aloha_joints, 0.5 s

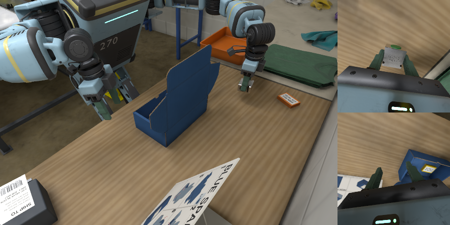R joints 130 72 -93 133 -89 84 -148, 409 -289 162, 18 9 -98, -47 88 0, 66. L joints 119 22 -99 59 -84 85 -133, 644 191 80, -3 0 -100, -18 98 1, 51. Torso joints 389. Base. Camera 877 -552 595, -49 55 -68, 77 64 -4
[2.081, 0.381, -1.720, 1.024, -1.464, 1.484, -2.324, 0.46, 2.261, 1.263, -1.621, 2.314, -1.546, 1.462, -2.575, 0.60, 0.389, 0.000, 0.000, 0.000]

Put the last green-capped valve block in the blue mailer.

[2.192, 0.675, -1.734, 1.649, -1.479, 1.483, -2.097, 0.41, 2.256, 1.262, -1.625, 2.314, -1.551, 1.458, -2.574, 0.60, 0.391, 0.000, 0.000, 0.000]
